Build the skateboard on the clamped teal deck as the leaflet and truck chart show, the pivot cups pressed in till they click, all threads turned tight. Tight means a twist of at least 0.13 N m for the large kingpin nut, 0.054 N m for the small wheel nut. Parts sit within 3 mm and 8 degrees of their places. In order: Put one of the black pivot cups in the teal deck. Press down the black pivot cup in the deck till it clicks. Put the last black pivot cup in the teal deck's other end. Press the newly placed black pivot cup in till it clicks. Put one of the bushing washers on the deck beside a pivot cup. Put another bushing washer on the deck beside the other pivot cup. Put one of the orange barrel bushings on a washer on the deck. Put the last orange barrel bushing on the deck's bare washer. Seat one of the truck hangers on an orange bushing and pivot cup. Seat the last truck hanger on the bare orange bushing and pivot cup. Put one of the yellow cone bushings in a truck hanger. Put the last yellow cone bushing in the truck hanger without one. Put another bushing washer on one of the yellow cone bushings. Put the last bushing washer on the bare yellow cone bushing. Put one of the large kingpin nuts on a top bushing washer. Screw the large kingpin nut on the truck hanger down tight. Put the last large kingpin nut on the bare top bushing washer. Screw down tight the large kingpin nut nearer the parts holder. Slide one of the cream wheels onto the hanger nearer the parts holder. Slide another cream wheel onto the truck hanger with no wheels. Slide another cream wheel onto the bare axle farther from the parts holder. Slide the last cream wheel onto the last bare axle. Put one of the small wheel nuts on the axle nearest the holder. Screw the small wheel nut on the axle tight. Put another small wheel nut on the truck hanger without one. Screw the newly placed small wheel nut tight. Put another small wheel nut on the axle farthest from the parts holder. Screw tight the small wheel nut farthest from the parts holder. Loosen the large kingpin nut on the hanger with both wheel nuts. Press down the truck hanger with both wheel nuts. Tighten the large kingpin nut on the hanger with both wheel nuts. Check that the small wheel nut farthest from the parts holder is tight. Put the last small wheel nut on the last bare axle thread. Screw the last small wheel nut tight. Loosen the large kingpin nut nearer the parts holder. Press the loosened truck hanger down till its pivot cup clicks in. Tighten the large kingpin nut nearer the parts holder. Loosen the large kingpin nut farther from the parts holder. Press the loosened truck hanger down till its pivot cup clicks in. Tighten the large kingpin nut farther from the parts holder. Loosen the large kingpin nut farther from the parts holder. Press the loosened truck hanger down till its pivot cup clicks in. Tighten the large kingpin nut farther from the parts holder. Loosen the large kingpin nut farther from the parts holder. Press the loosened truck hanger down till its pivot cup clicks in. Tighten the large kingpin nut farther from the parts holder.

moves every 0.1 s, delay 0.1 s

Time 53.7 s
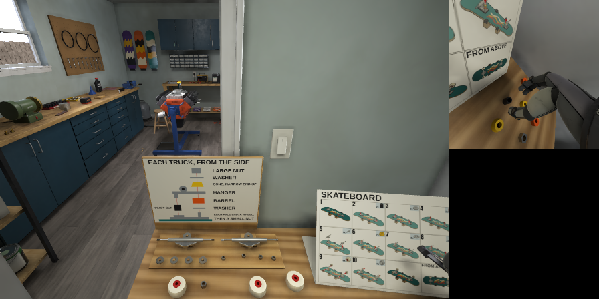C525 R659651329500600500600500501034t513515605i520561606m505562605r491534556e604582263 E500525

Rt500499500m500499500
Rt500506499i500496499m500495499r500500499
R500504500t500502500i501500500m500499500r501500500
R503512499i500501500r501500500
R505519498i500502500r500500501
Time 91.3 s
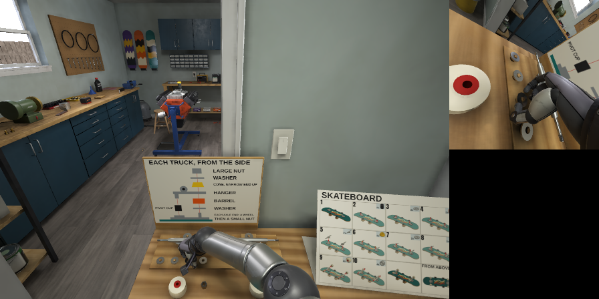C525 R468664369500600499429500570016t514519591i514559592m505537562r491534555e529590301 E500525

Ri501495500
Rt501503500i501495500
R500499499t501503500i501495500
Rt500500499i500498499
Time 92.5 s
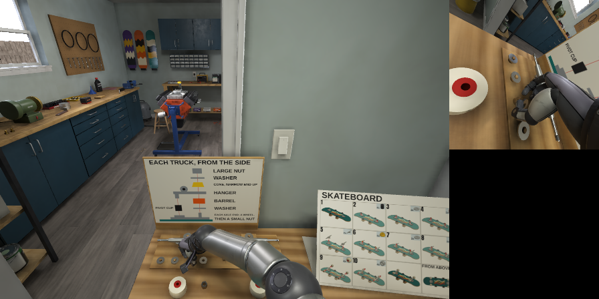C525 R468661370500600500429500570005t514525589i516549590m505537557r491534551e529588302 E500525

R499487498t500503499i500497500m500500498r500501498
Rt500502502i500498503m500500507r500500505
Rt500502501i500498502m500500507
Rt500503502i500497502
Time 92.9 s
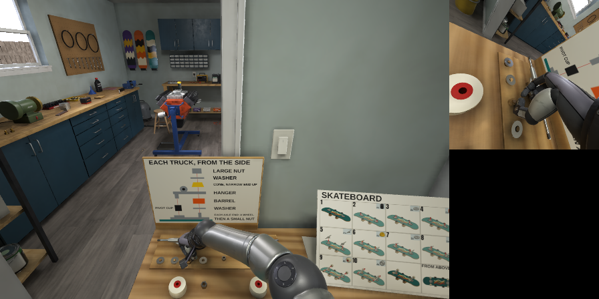C525 R468657369500600499429500570000t514529590i516545591m506536558r491534552e530584302 E500525

Rt500504501i500497500
Rt500505500
R500494499t500505500
R500488499t500505500
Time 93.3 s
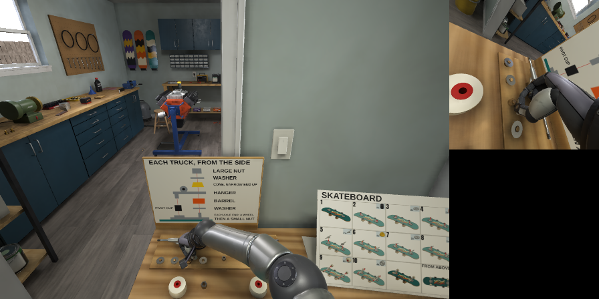C525 R468657369500600499429500570000t514532591i516543592m505537562r491534555e530584302 E500525

R500486499t500501499i500497499
Rt501502498i501496498m500500498r500500498
Rm500500497
Rr500500497
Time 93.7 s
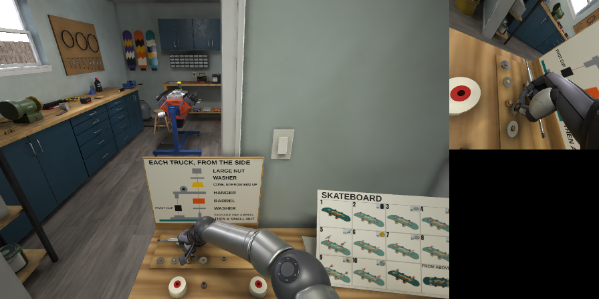C525 R468654369500600500429500570000t514533591i516542592m506537561r491534555e531582302 E500525

Rm500500497
Rr500500498
hold
hold
R500499499t500502499i500498499
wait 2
R500499499 B499502500
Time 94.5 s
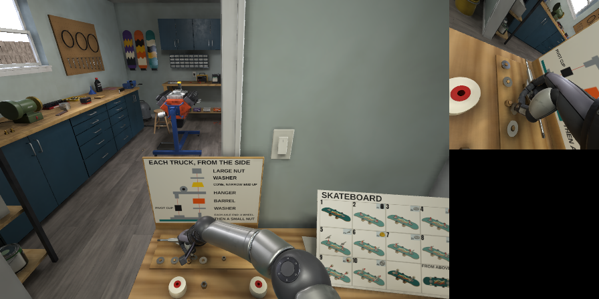C525 R468653369500600499429500570000t515533590i516542592m506537558r491534551e531581302 E500525

B497512499
B494526499
B491535498
B492532499
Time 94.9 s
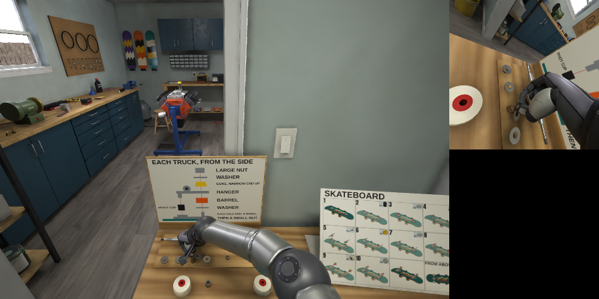C525 R467653369500600499429500570000t514533590i516542592m506537558r491534551e531581303 E500525

B495519499
Ri500499499
hold
Rt500501499
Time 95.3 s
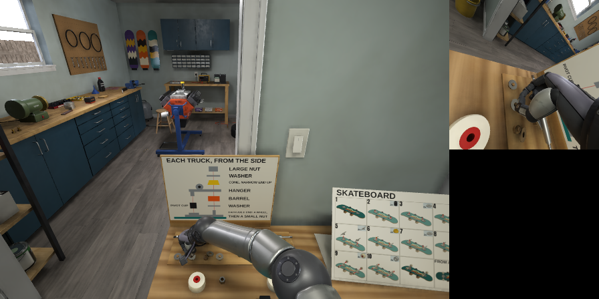C525 R469653369500600500429501570000t514533590i516542592m506537558r491534551e532581303 E500525

hold
hold
hold
hold
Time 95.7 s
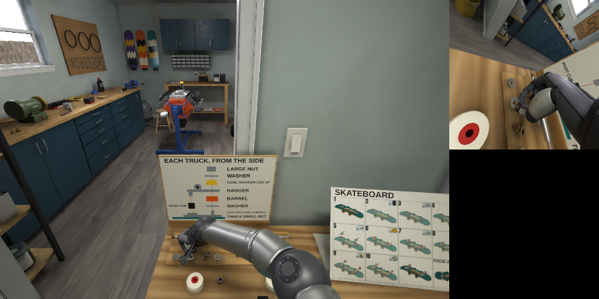C525 R469653369500600499429500570000t514533590i516543592m506537558r491534551e532581303 E500525

R502501501500507500500
R503503502500514500500t500499500i500502500
R503504503501520500500t500491501i499512501m500500502r500500502
R504503503501521500500t499484500i497520500m500499503r500500504
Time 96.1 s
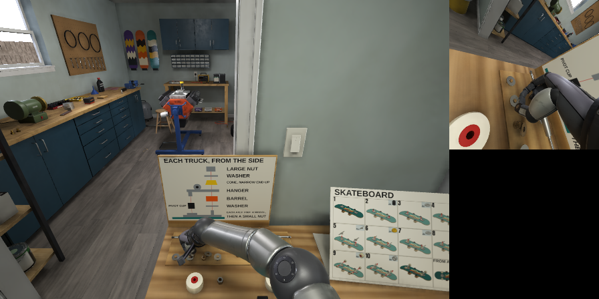C525 R469654370500600499435501576000t514532590i516544592m506537558r491534551e530580302 E500525

R503502502501515500500t499485500i497520500m500499503
Rt499488500m500500503
hold
Rt500497500i500501500
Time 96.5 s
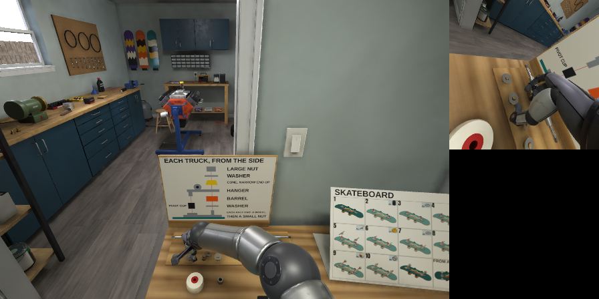C525 R470655371500600500448500586022t513516591i513564592m506536561r491534555e526576301 E500525

R500499499
hold
R498504501
R496514505
R494522506
